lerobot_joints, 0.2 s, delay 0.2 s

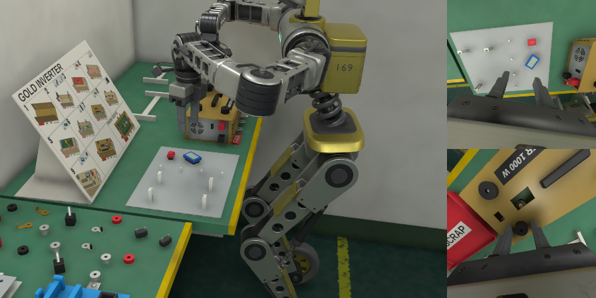R joints 85 44 -85 128 88 -93 115, 328 -131 93, 0 0 -100, 51 86 0, 39. L joints 99 66 -91 124 97 -94 -147, 354 253 137, 0 0 -100, -43 -90 0, 50. Torso joints 354. Base. Camera 226 1440 710, 2 -88 -48, -100 -4 3
{"right_j1.pos": 84.8, "right_j2.pos": 44.1, "right_j3.pos": -85.0, "right_j4.pos": 128.1, "right_j5.pos": 88.0, "right_j6.pos": -93.3, "right_j7.pos": 114.7, "right_grip.pos": 35, "left_j1.pos": 98.9, "left_j2.pos": 66.3, "left_j3.pos": -91.2, "left_j4.pos": 124.5, "left_j5.pos": 96.9, "left_j6.pos": -93.7, "left_j7.pos": -147.3, "left_grip.pos": 46, "t1.pos": 354.3, "forward.pos": 0.0, "left.pos": 0.0, "turn_left.pos": 0.0}

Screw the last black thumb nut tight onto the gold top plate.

{"right_j1.pos": 84.8, "right_j2.pos": 44.1, "right_j3.pos": -85.0, "right_j4.pos": 128.1, "right_j5.pos": 88.0, "right_j6.pos": -93.3, "right_j7.pos": 114.7, "right_grip.pos": 0, "left_j1.pos": 98.9, "left_j2.pos": 66.3, "left_j3.pos": -91.2, "left_j4.pos": 124.5, "left_j5.pos": 96.9, "left_j6.pos": -93.7, "left_j7.pos": -147.3, "left_grip.pos": 46, "t1.pos": 354.3, "forward.pos": -0.2, "left.pos": 0.0, "turn_left.pos": 0.0}
